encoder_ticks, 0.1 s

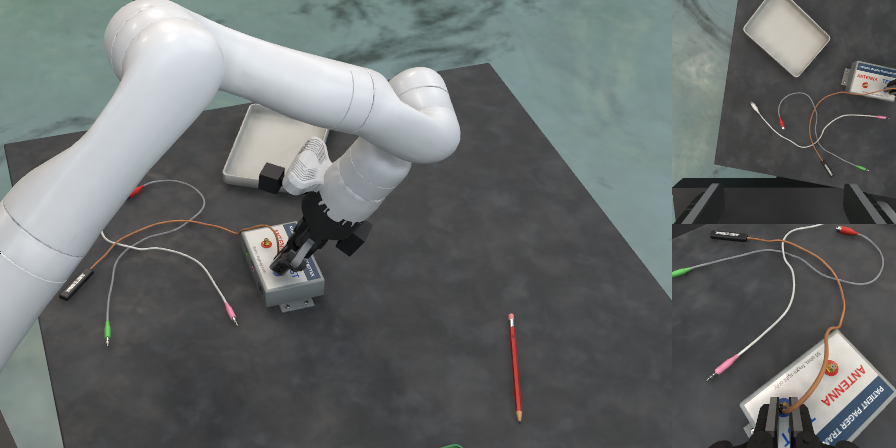R joints 4 45 11 72 -28 87 -36, 539 -228 911, -32 38 -87, 75 66 1, 7. L joints 32 27 -9 46 4 106 141, 458 39 1180, 0 0 -100, 0 -100 0, 85. Camera 37 -1129 1903, 40 63 -67, 86 -51 4
2094,2562,2172,2870,1727,3034,1638,7,2412,2360,1950,2575,2094,3259,3658,85

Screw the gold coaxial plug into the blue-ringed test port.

2087,2527,2193,2950,1673,2967,1559,6,2412,2360,1950,2576,2094,3258,3658,85
